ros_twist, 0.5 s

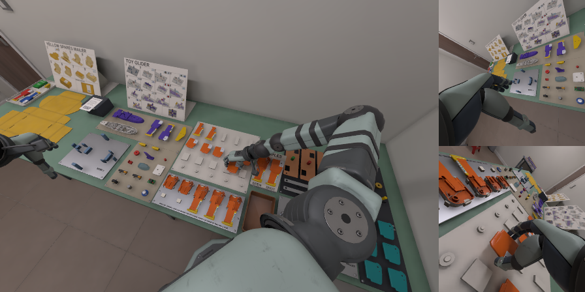R 403 -292 55, 2 4 -100, 76 64 4, 49, tips 12 7 104, 20 69 105, 5 69 105, -8 35 52. L 519 212 389, 0 0 -100, -100 0 0, 81, tips 13 10 103, 18 -89 104, 3 -89 105, -11 -90 102. Base. Head -31 54. Camera 116 -39 748, 50 -30 -81, -52 -85 0

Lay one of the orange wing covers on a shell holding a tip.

right_twist: {linear: {x: -0.178, y: 0.113, z: -0.001}, angular: {x: 0.00, y: 0.00, z: 0.00}}
right_gripper: {position: 0.034}
right_thumb: {thumb_x: 0.000, thumb_y: 0.000, thumb_z: 0.000}
right_index: {index_x: 0.000, index_y: 0.000, index_z: 0.000}
right_middle: {middle_x: 0.000, middle_y: 0.000, middle_z: 0.000}
right_ring: {ring_x: 0.000, ring_y: 0.000, ring_z: 0.000}
left_twist: {linear: {x: 0.000, y: 0.000, z: 0.000}, angular: {x: 0.00, y: 0.00, z: 0.00}}
left_gripper: {position: 0.081}
left_thumb: {thumb_x: 0.000, thumb_y: 0.000, thumb_z: 0.000}
left_index: {index_x: 0.000, index_y: 0.000, index_z: 0.000}
left_middle: {middle_x: 0.000, middle_y: 0.000, middle_z: 0.000}
left_ring: {ring_x: 0.000, ring_y: 0.000, ring_z: 0.000}
cmd_vel: {linear: {x: 0.000, y: 0.000}, angular: {z: 0.000}}
head: {pan: 0.00, tilt: 0.00}
